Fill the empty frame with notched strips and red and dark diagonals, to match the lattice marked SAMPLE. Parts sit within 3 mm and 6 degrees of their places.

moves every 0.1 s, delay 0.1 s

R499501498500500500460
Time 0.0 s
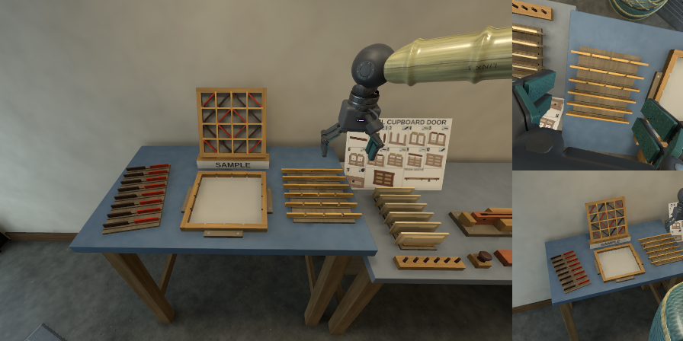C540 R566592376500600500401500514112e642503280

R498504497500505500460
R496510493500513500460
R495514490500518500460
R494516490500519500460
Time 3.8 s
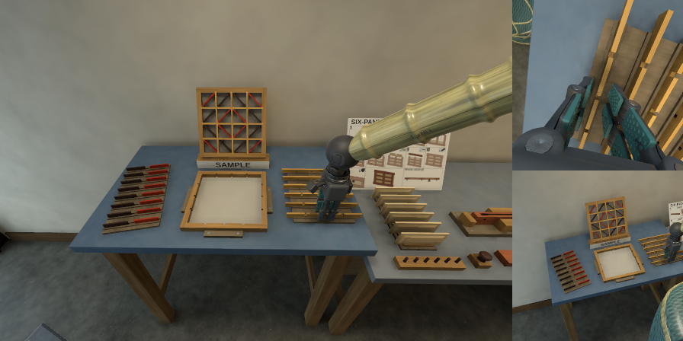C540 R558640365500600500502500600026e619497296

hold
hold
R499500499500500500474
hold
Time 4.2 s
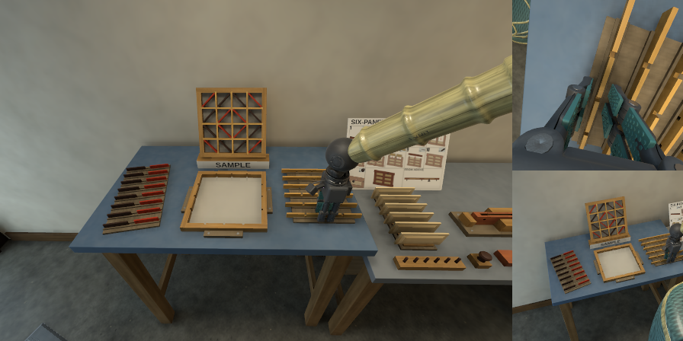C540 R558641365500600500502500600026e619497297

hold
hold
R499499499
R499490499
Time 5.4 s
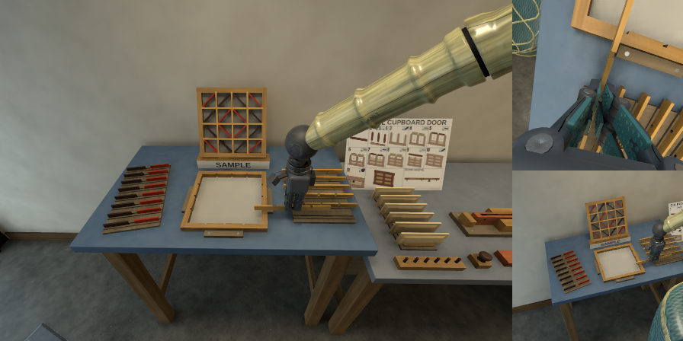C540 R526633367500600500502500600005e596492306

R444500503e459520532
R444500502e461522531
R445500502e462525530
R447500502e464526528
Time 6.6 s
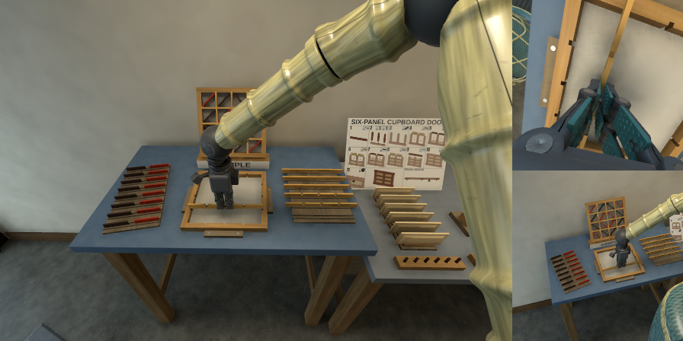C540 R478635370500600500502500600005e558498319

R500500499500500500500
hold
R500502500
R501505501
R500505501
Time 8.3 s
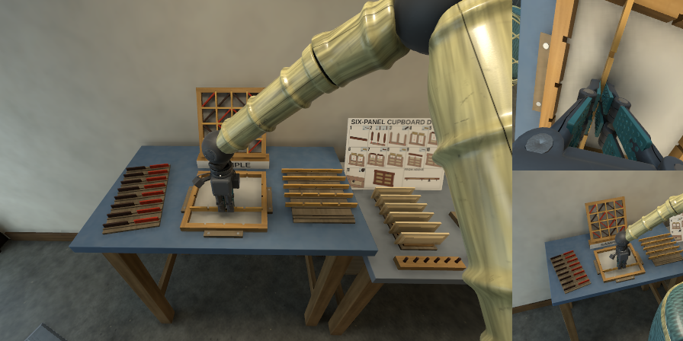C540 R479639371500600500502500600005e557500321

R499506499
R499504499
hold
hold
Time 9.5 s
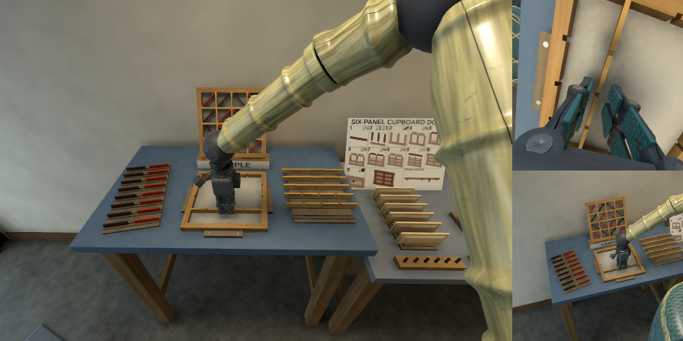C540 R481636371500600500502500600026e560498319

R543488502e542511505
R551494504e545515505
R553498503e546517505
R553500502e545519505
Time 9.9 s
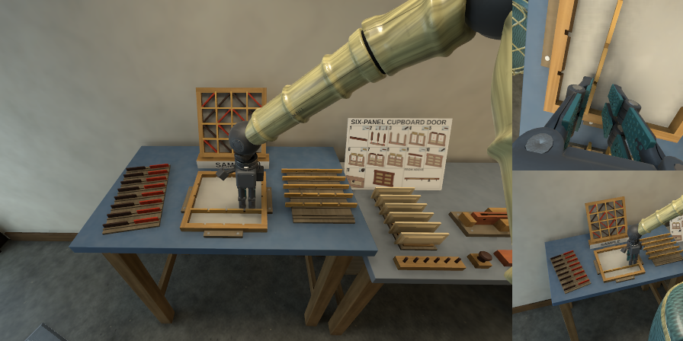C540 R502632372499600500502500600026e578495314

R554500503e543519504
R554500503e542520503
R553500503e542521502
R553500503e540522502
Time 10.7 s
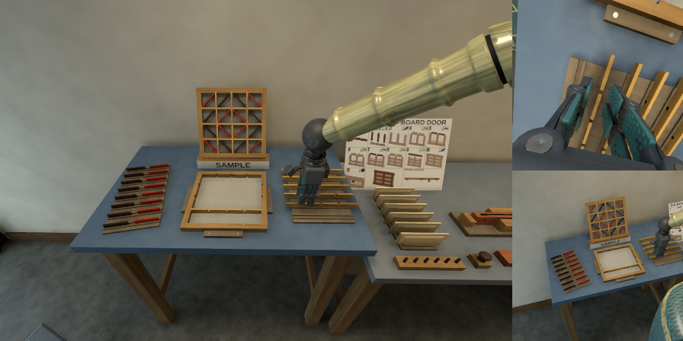C540 R548633375499600500502500600026e613497301

R529502501e517522508
R521502501
R512502501
R504501500
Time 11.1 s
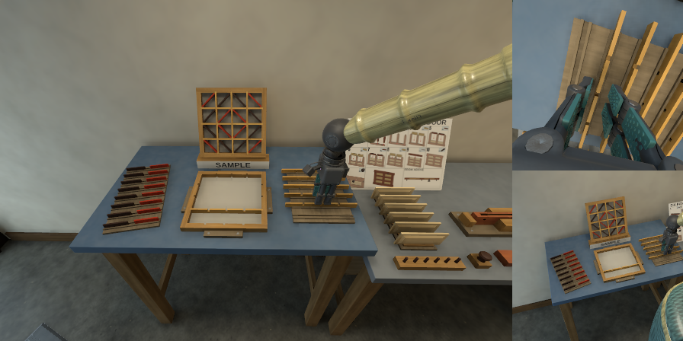C540 R558634376499600500502500600026e619499298

hold
R499500499
hold
R499506499
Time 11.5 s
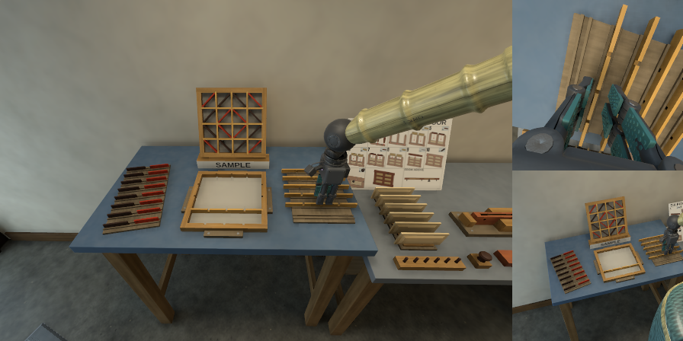C540 R558634376500600500502500600026e620499298

R499516499
R499520499500499499500
R499515499
R499507499
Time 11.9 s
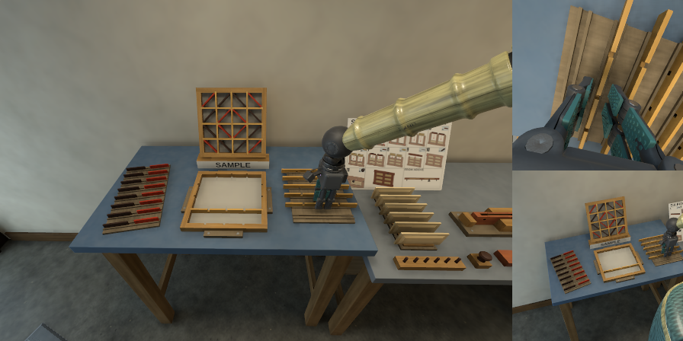C540 R558641376500600500501500600026e619502301

hold
hold
R500500499500500500474
hold
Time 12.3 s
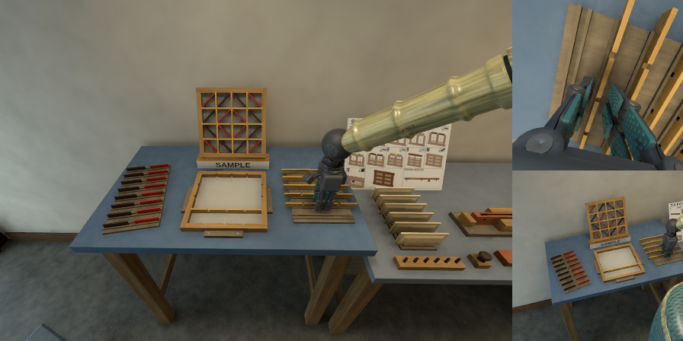C540 R558641376500600500501500600026e619502301

hold
hold
hold
hold
R499498499
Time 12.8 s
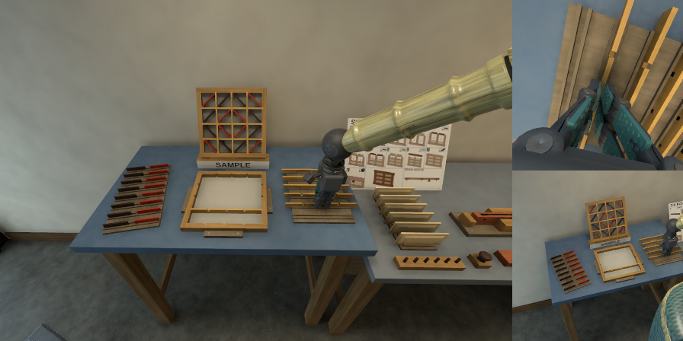C540 R558641376500600500501500600005e619502301

R499489499
R495481499
R478481501e484507517
R460487504e470509528
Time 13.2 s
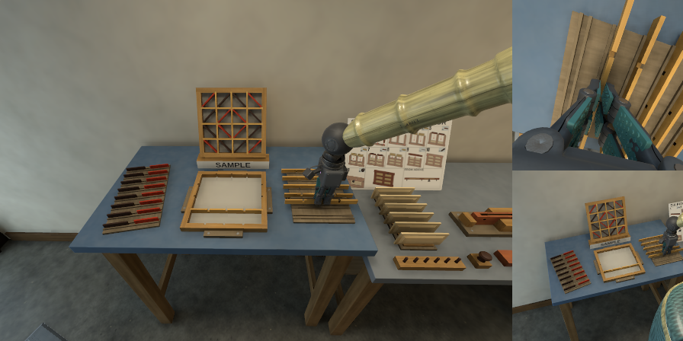C540 R556636376500600500501500600005e619500300

R449494506e463513535
R445498505e461517537
R445500505e461520536
R445500505e460521534
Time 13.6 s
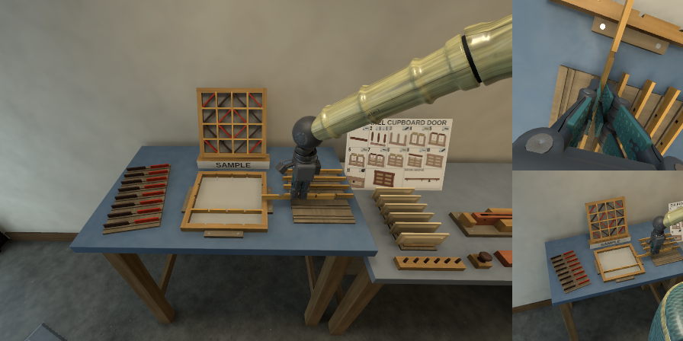C540 R535633379501600499501501600005e605497307

R445500505e461523533
R444500505e461525532
R444500505e461526531
R445500505e462527529
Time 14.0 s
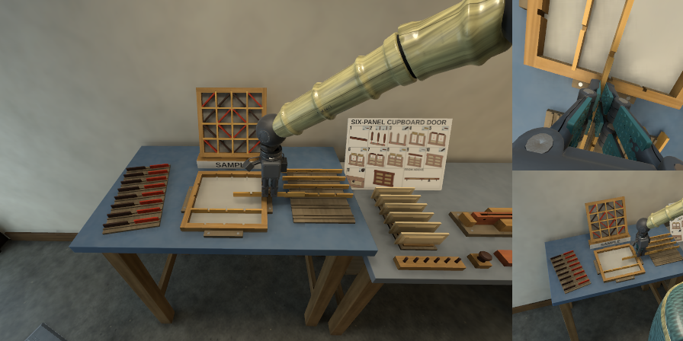C540 R508633382501600500501500600005e582499317

R447501505e463528527
R450501505e464529525
R457501504e470529523
R464503503e476530522
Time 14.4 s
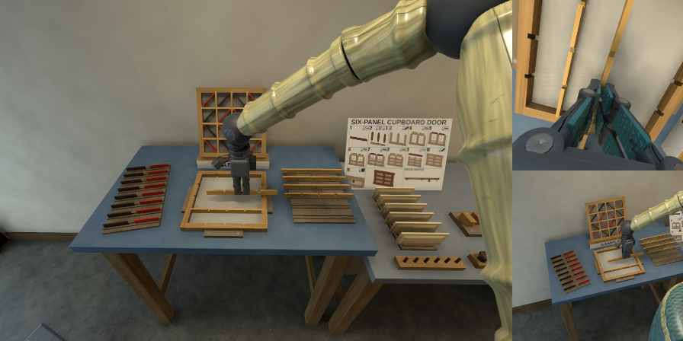C540 R487633385501600499501501600005e565502322

R475506502e483530520
R483507501e489528518
R492504500
hold
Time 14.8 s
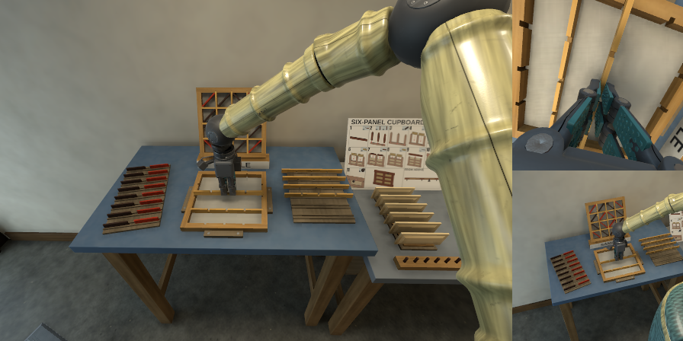C540 R479636386501600500501500600005e559505324

hold
hold
hold
R499502498
R499503497500501501500
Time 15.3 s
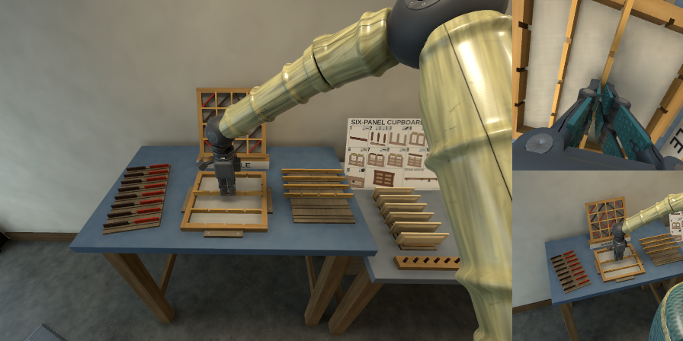C540 R479636386500600500501500600005e559505324

R500503498
R500502499
R499502500
hold
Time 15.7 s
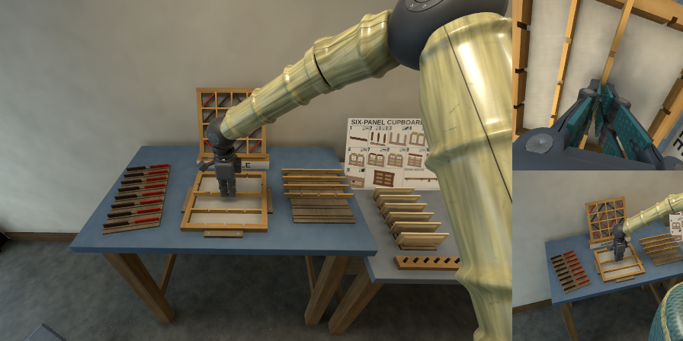C540 R479637386499600500502500600005e559506325

R498502499
R499502498
R499503498
R499505498
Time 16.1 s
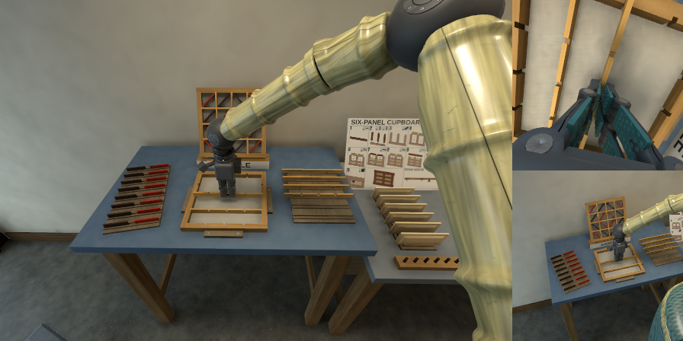C540 R479638386499600500502500600005e559507325

R499505499
R500505499
R500506499
R499506499
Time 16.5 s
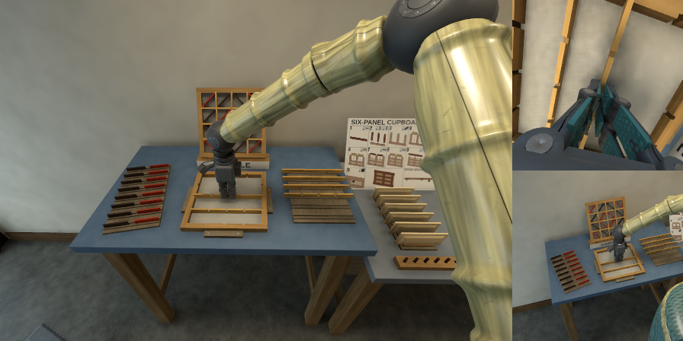C540 R479640386500600500502500600005e559508326

R499504499
hold
hold
R499500499500500500510
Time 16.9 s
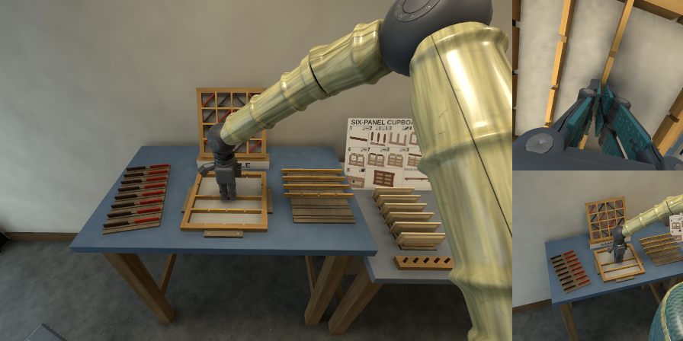C540 R479641386500600500502500600005e558508326

R499501499500500500508
hold
hold
R500498499501500500512
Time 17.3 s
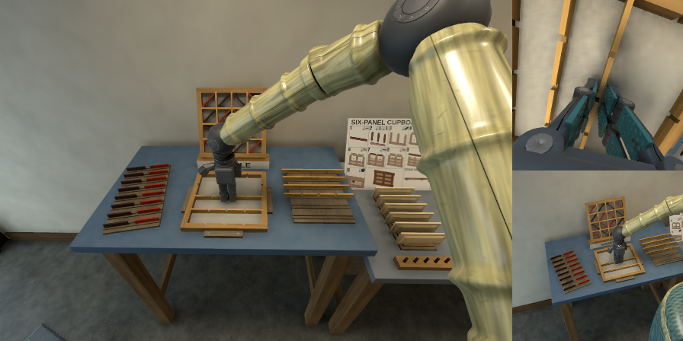C540 R479642386500600500502500600014e558509326

R501489499
R504480499e509510506
R520479499e520508504
R536484499e533510504
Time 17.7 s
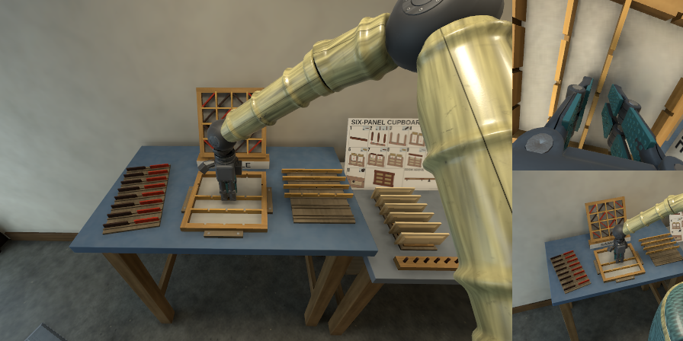C540 R481636386500600500502500600026e562504323

R547491500e540513504
R552496501e541515504
R553500501e541518505
R553500501e540519505
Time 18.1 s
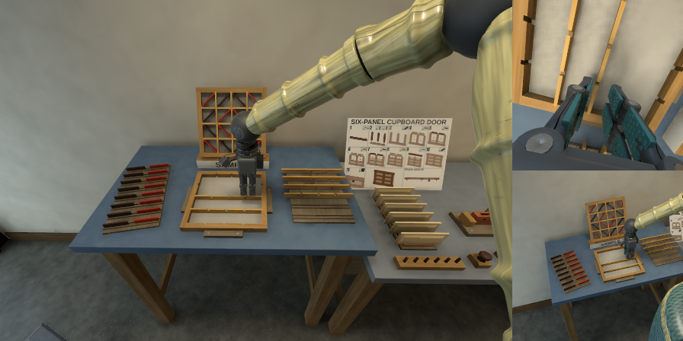C540 R502632386499600500502500600026e580501318

R554500501e539519503
R553500500e538520502
R553500500e537522502
R553500501e536522501
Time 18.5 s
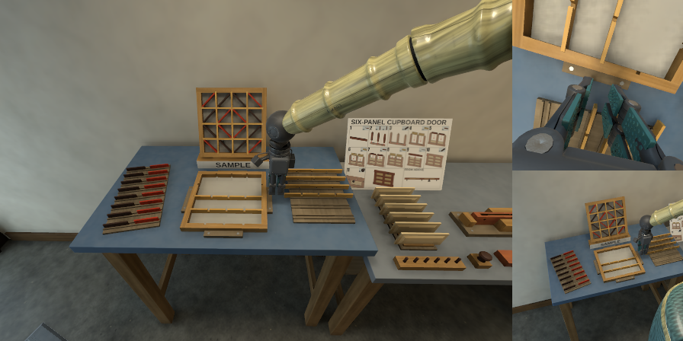C540 R526633387499600500502500600026e598501312

R551500500e533523501
R549500500e530523502
R542500500e525523504
R534501500e518523507
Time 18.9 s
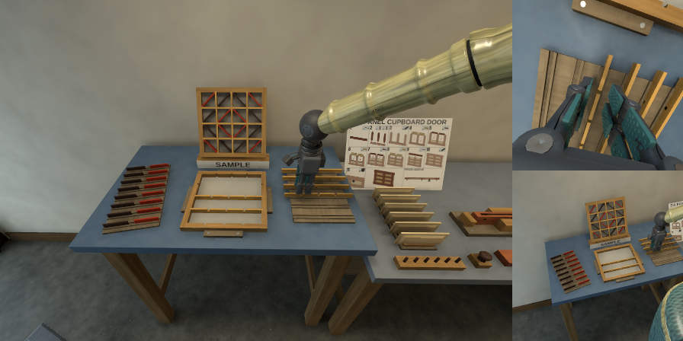C540 R548633387499600500502500600026e613502305

R525503500e511523511
R516503500
R508502500
hold
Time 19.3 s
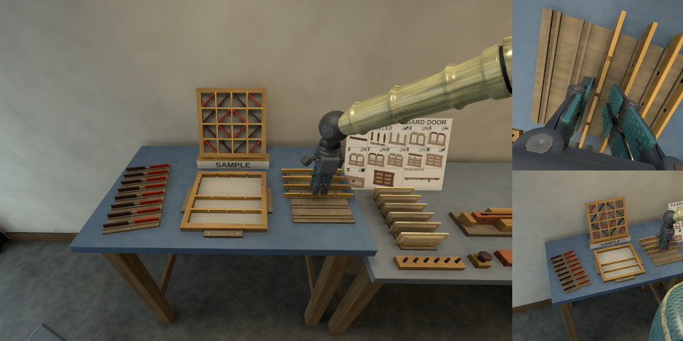C540 R558634387499600500502500600026e618503303

R499500499
hold
R499502499
R499511499
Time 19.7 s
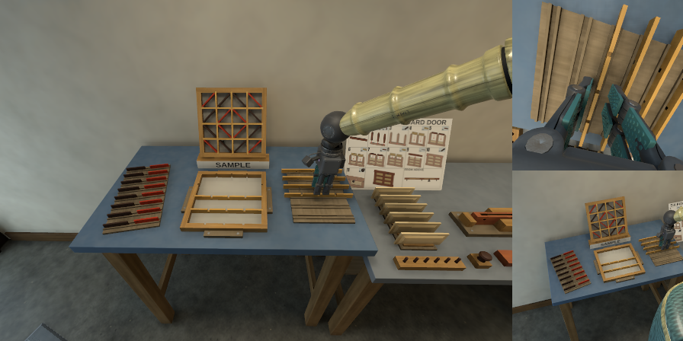C540 R558634387500600500502500600026e618504303

R500519499
R500517499
R499510499
R499503499
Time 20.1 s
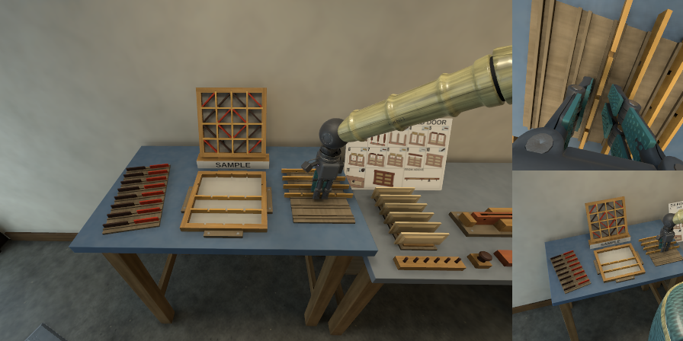C540 R559640387500600500502500600026e618507306

hold
R500500499500499500474
hold
R499500499
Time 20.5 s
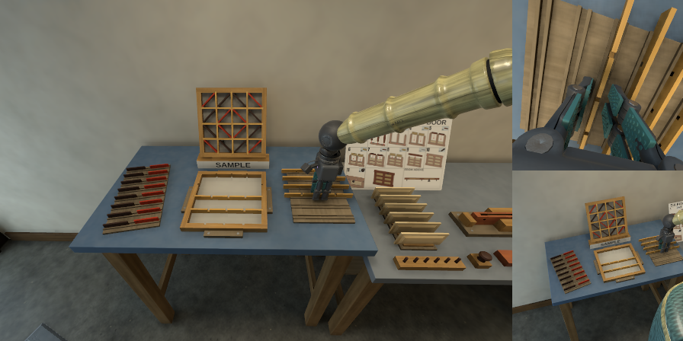C540 R559641387500600500501500600023e618507306

hold
hold
hold
R500498499
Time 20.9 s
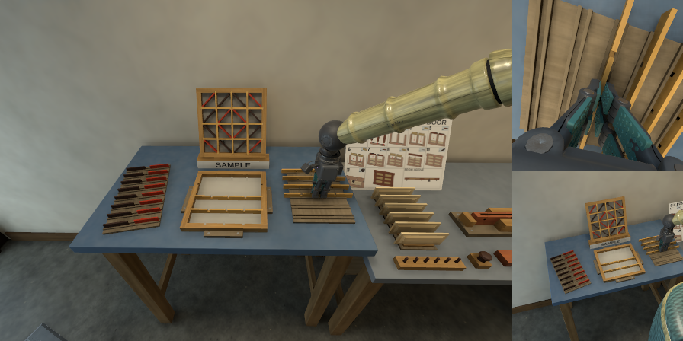C540 R559641387500600500501500600005e618507306

R499489499
R495481499
R478481502e481508518
R461488505
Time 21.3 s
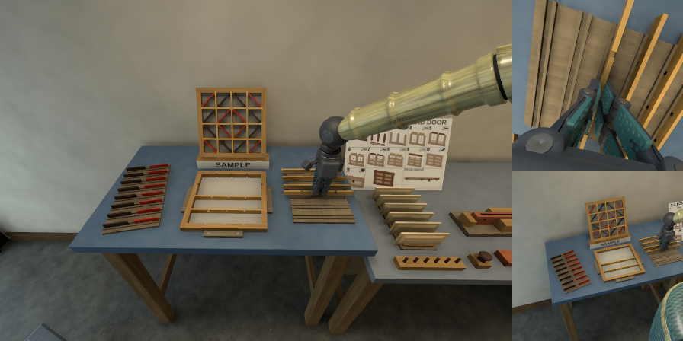C540 R558636387499600500501500600005e618505304

R449494508
R445498508
R446500507e456521536
R446500508
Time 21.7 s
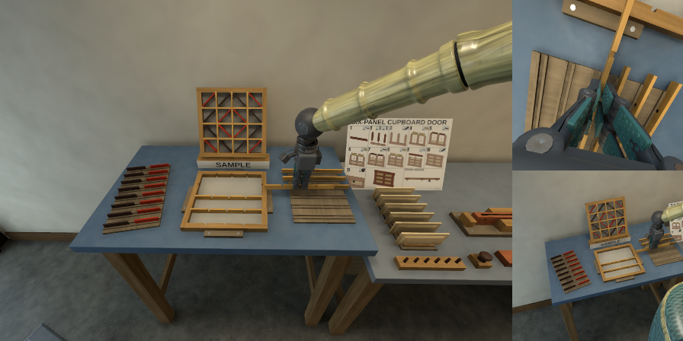C540 R535633391500600499501501600005e599503313

R444500508
R444500507
R445500507e456528530
R446500508e456528528
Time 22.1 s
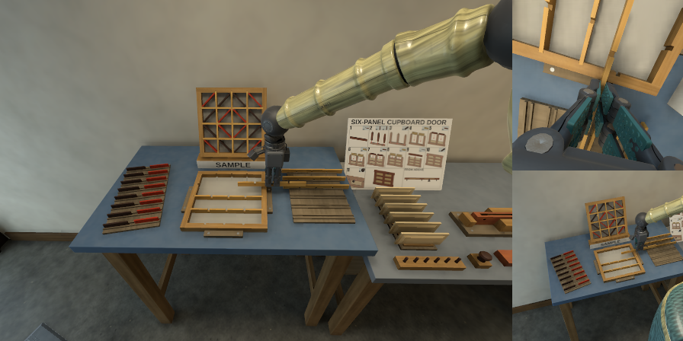C540 R511633395500600499501501600005e581505321

R447500507e458531527
R450501507
R456502506
R464503505
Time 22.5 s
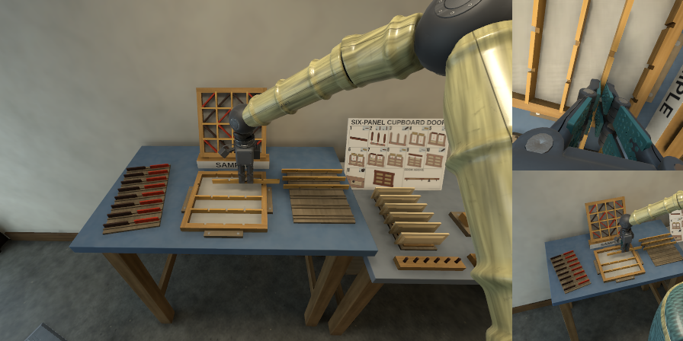C540 R489633399500600500501500600005e565510327

R474505503
R483506501
R492505500
hold
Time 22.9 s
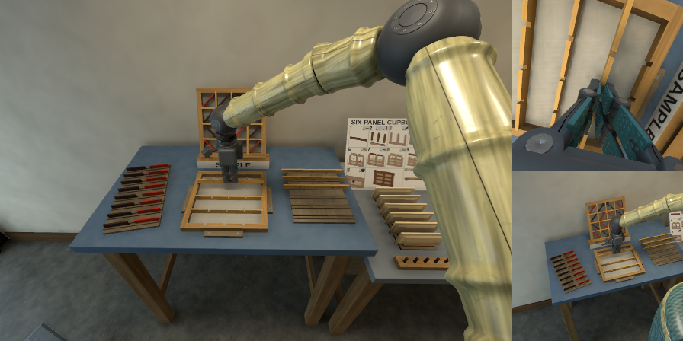C540 R479636401500600500501500600005e559513329

hold
hold
R500502498500501500500
R500504498
